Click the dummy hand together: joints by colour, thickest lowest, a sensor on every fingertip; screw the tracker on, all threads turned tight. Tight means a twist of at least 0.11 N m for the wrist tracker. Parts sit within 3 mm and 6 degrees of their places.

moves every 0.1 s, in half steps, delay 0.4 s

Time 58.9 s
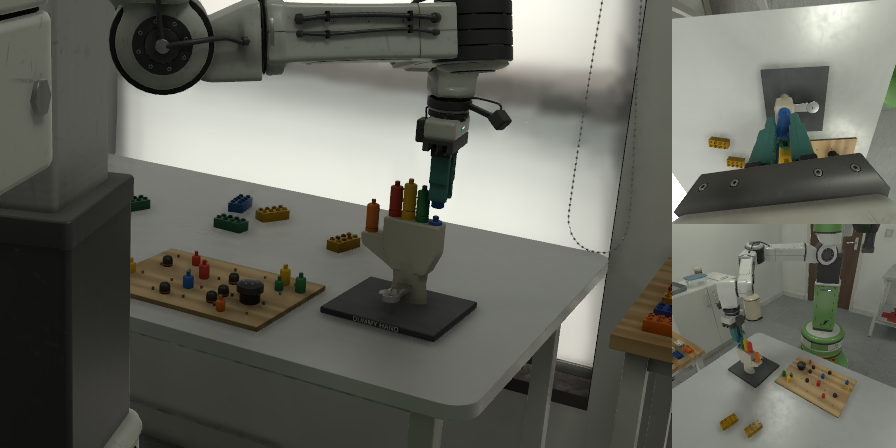C517 R548612664500600500463500407019e542535580

R499518498499536498500e503504503
R499522498499536498500e500506503
R500528500500524500500e500514503
R500532500e500514503
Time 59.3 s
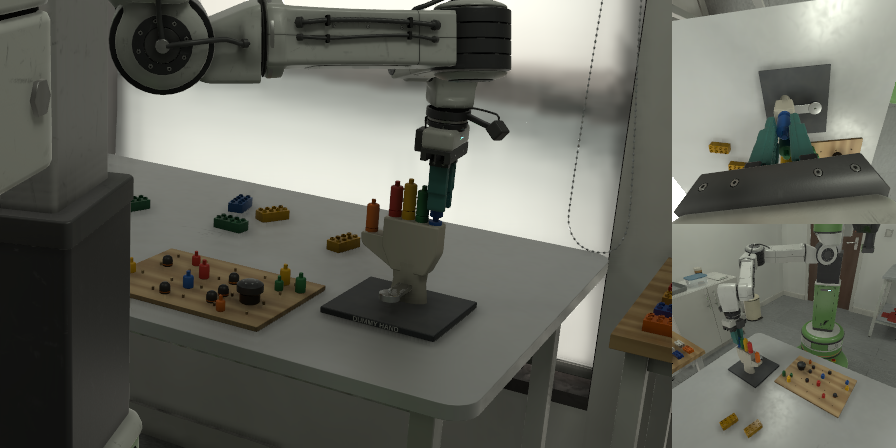C517 R548614664500600500453500412019e542537581

R500534500e500516503
Re498516501
hold
hold
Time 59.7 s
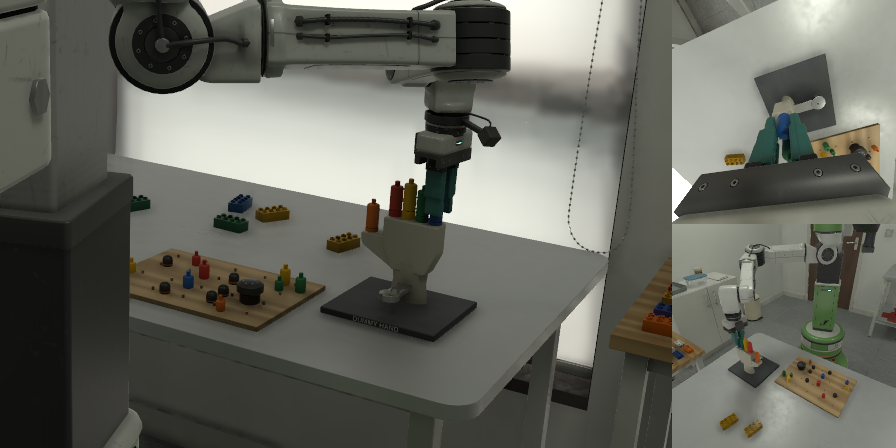C517 R548616664500600500439500420020e542537581

hold
R500512500
R500498500
R500494500
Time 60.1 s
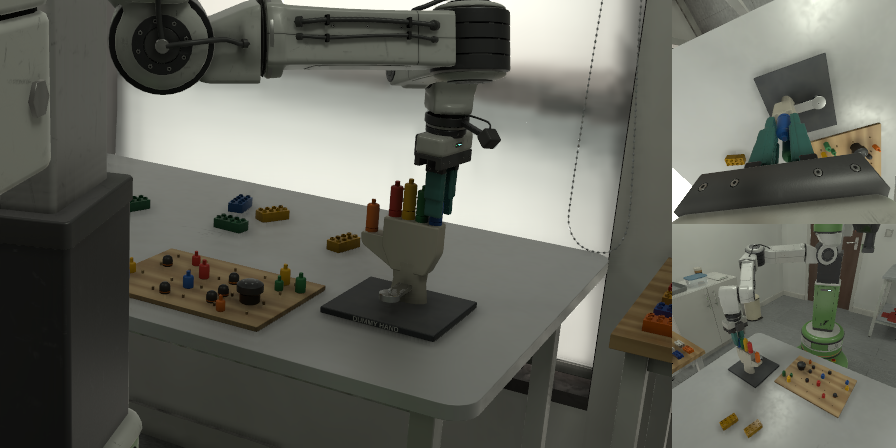C517 R548617664500600500439500421019e542537581

hold
hold
R500494500500500500510
R500494500500500500507
hold
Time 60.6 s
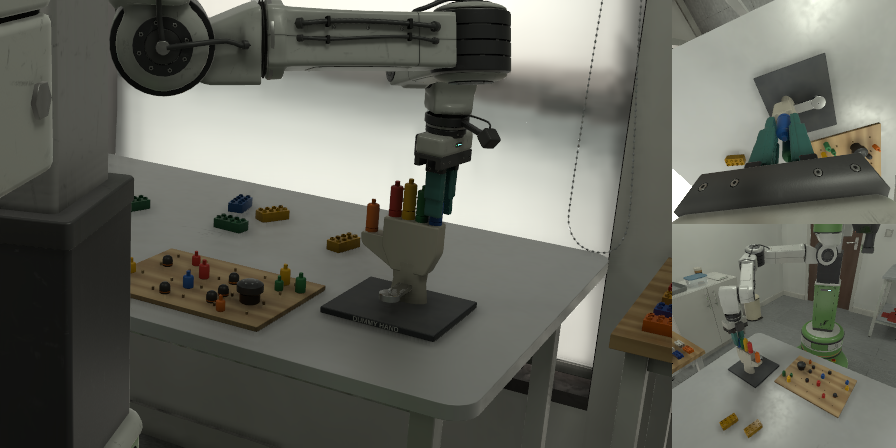C517 R548617664500600500439500421019e542537581

hold
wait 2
R499490498
R500470500
R496448498
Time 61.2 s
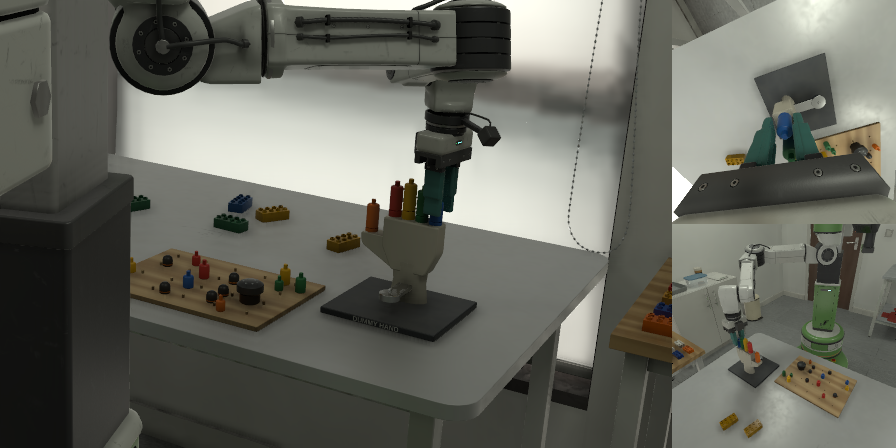C517 R548616664500600500439500421026e542537581

R483430495e499456493
R460434491500498500500e498452488
R429454485500496500500e500466487
R407484480498496501500e502484486
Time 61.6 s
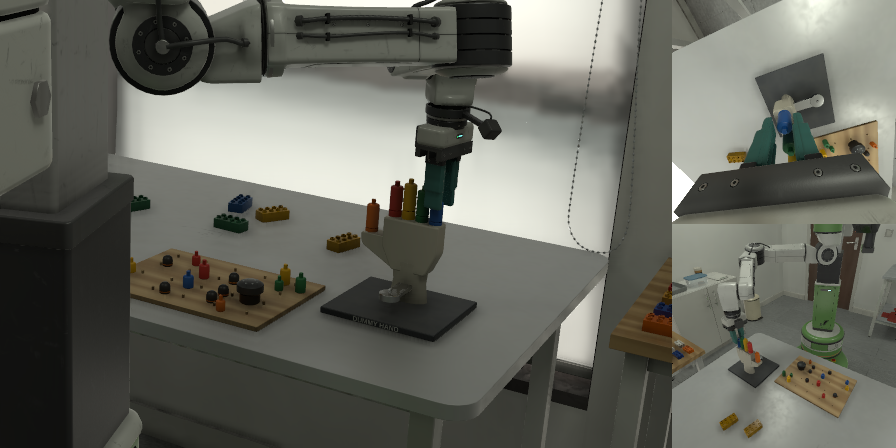C517 R548610664500600500439500421026e542534580

R398508479498496501500e501494494
R398524479500496500500e500502500
R398530479500496500500e499508508
R398532479501496502500e498514514
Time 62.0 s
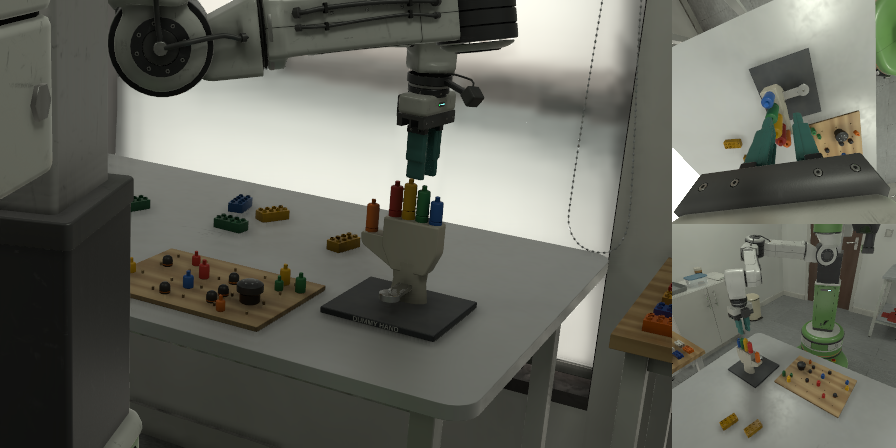C517 R534600662500600500441500419026e542526577

R400534481500496503500e496514521
R401536479498496501500
R401536479500496500500
R401536479500496500500
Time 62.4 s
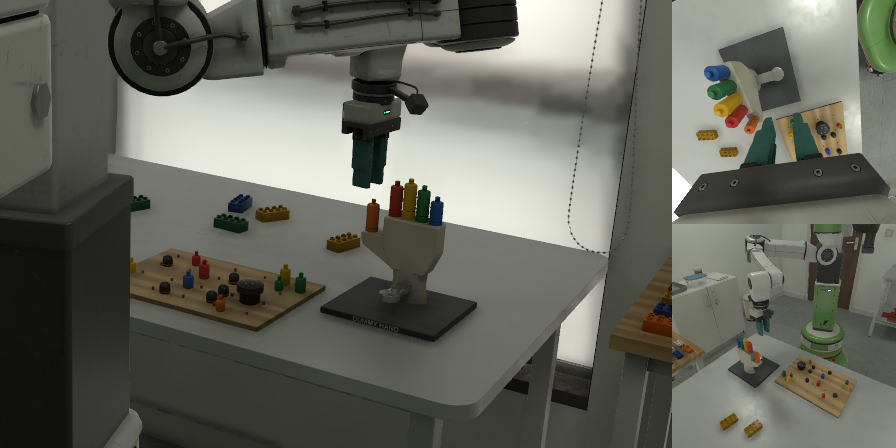C517 R513606657500600500443500418026e542527578

R402540481500496500500
R408550482500496500500
R415560484501496502500
R426570485500496503500e480558545
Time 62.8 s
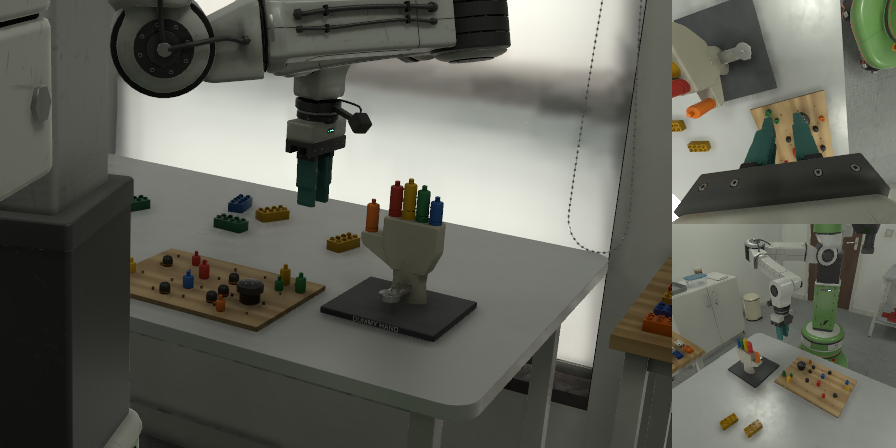C517 R492614653500600500446500416026e540532585

R436578487498496501500e477558544
R447578489500496500500
R458572490
R471558493500498500500
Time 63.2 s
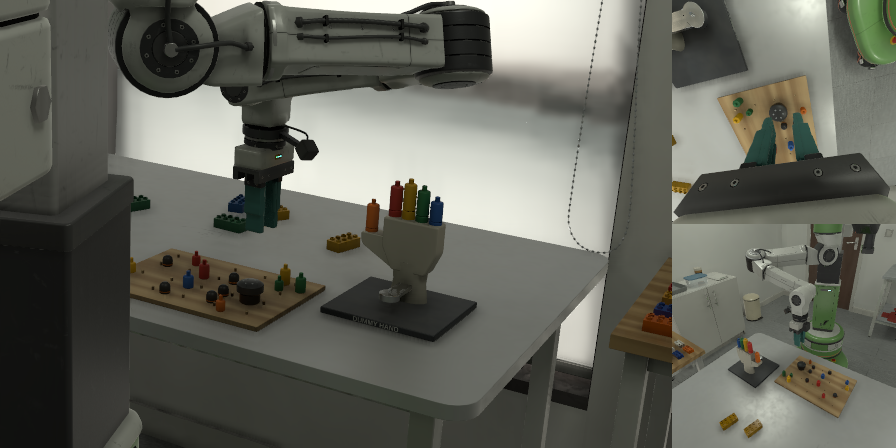C517 R474626650500600500448500415026e537543595

R479544496500498500500
R486526498
hold
hold
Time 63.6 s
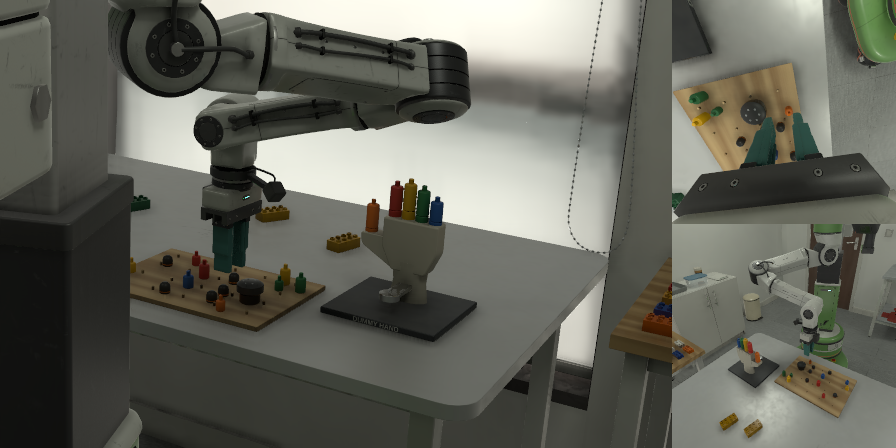C517 R465641647500600499450499414026e532555601

hold
R500514500
R500530500
R500538500502500499500
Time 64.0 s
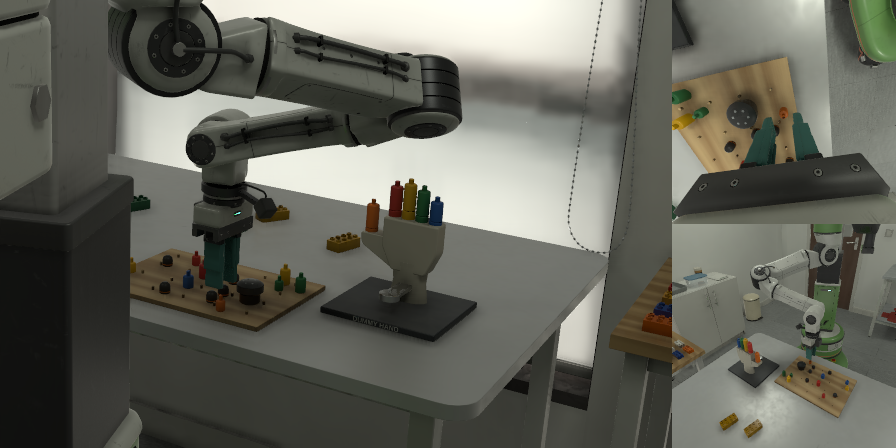C517 R464645647500600500450500413026e531558602

R502534499
R500526500
R500518500
R500510500
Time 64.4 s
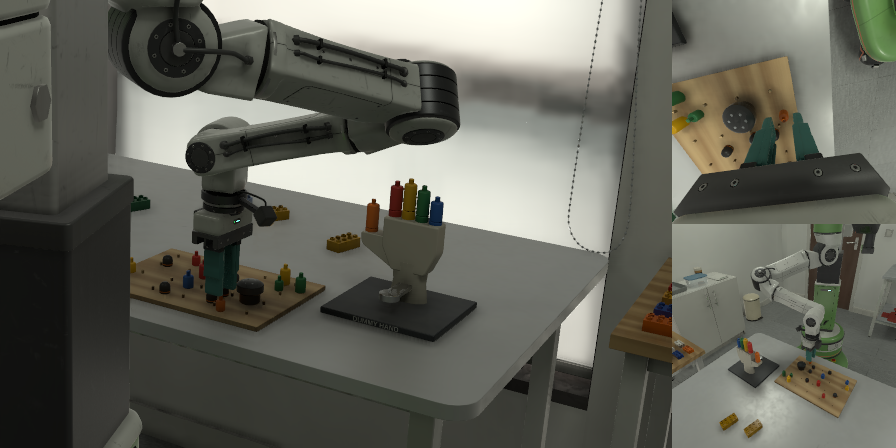C517 R464650647500600500450500413026e530562602

hold
hold
R500498500501500502474
hold
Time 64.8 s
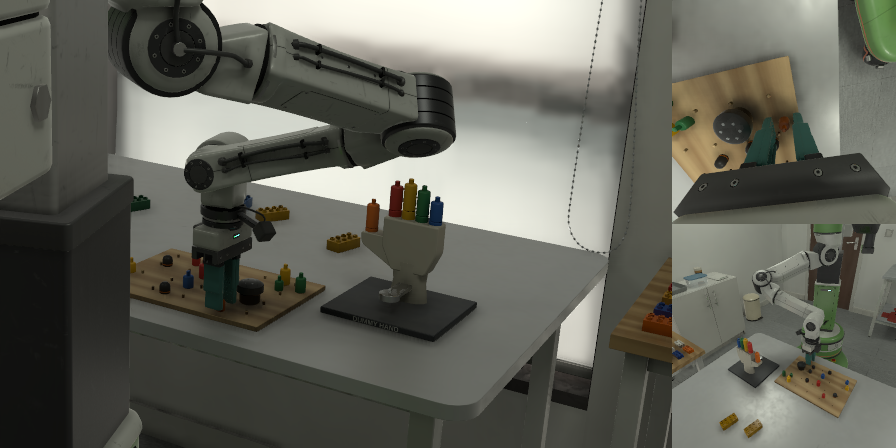C517 R464654647500600500450500413026e529565601

hold
hold
hold
hold
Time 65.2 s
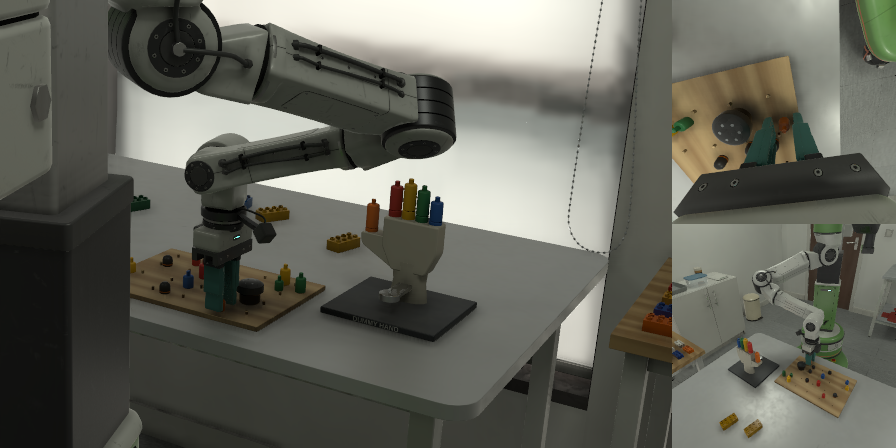C517 R464654647500600501450501413026e530565601

hold
hold
hold
hold
